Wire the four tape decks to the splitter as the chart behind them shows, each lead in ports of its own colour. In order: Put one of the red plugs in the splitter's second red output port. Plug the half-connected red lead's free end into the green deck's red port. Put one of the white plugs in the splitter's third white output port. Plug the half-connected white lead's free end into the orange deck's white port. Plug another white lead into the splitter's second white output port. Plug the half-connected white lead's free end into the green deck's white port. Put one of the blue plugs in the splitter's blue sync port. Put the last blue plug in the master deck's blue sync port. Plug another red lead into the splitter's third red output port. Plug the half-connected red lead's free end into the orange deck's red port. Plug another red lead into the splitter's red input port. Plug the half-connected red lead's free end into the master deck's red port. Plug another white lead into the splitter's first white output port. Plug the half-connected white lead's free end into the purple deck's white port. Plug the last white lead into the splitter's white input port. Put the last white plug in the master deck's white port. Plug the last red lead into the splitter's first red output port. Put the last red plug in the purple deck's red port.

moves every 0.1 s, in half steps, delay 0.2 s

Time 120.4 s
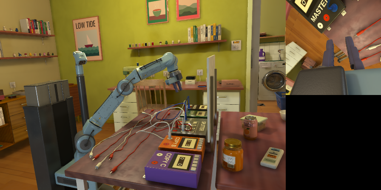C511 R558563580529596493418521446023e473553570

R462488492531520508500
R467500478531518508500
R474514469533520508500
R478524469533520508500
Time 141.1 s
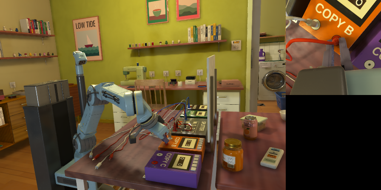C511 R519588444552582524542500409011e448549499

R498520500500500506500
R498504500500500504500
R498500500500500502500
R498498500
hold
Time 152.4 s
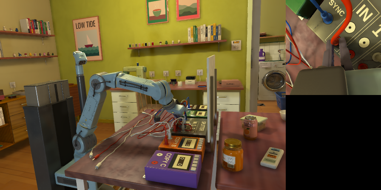C511 R544588508548582532556500417011e446538524

R498498500
R496494502
R492484500500500500504
R488472495
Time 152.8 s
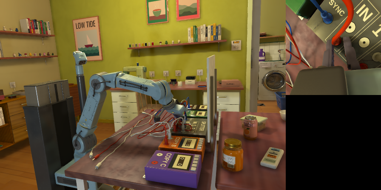C511 R544588508547582532556500417019e446537524

R481454489502504502500
R475438483506510508500
R473432483511516513500
R473436489515520519500
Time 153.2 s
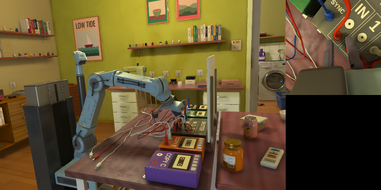C511 R541582507547582532555501416023e444536525

R472444500515524521500
R466452510515526523500
R461458522517526523500
R461466528517526523500
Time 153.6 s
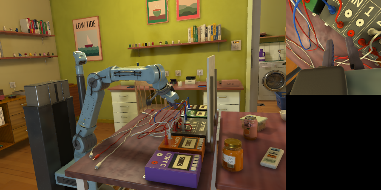C511 R535569505542585533541515410023e443536525

R464474538515524523500
R469480548515524523500
R477486553517526523500
R487490559517526523500
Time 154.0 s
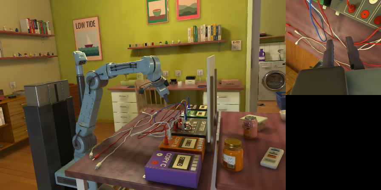C511 R527561511534587536519532407023e439534529

R495494560515524521500
R499498562515524521500
R502500564517526523500
R505502562517526523500
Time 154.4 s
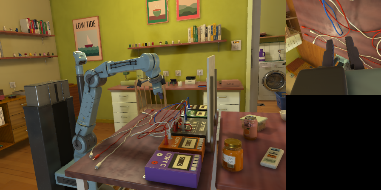C511 R524558521528587541497543410023e437532534

R509504560515526523500
R511506561515526523500
R511508561517524521500
R509506562517524521500
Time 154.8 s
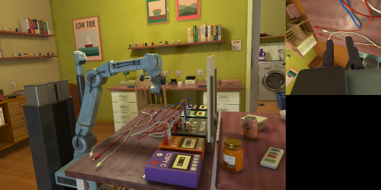C511 R524558535522586547473551419023e438532537

R509508560515526523500
R507512560515526523500
R507514558517526521500
R505514558517526521500
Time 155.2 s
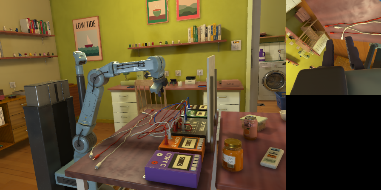C511 R527560550517582554446554435023e440532540

R503514558515526521500
R503518558515526523500
R501520556517526523500
R499522556517526523500
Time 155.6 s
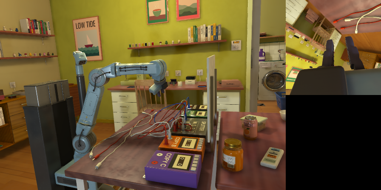C511 R528563563515578561427550454023e441532543

R497524554515526521500
R497528554515526521500
R495528552515526521500
R493530550515526521500
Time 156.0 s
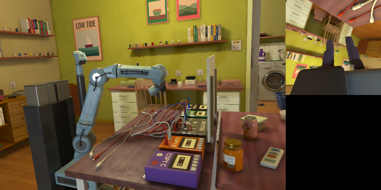C511 R528567573515573567413542473023e440532546

R493532550517526523500
R493534550517526523500
R495540546515526521500
R496546538515526521500
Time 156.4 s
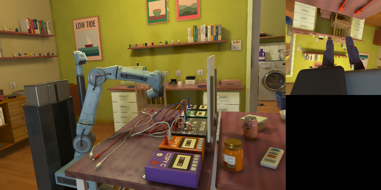C511 R527575586517566573404527498023e438531549

R500552530515524521500
R503554522515524521500
R503548514513520517500
R502538508509512510500
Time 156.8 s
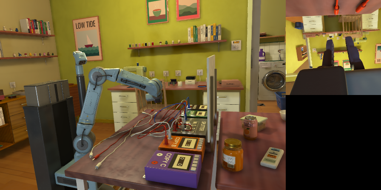C511 R526585595521561577402510519023e438531551

R500524504
R500510502
hold
hold
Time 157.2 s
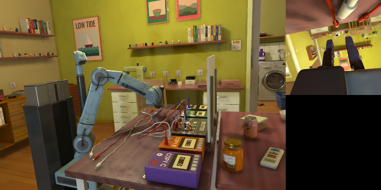C511 R527593597524557578404500529023e441532551

R505510518500498502494
R508522534
R508532536500498500500
R505532524500498498500
